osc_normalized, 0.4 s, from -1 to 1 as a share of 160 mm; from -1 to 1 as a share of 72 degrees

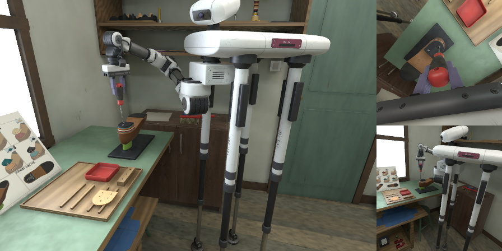R 567 -144 327, -1 -2 -100, 85 53 -2, 31. Base. Camera 567 874 521, -30 -89 -35, -95 31 2

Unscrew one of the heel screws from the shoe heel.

[0.002, 0.016, 0.020, 0.008, 0.001, 0.657, 0.61, 0.000, 0.000, 0.000]
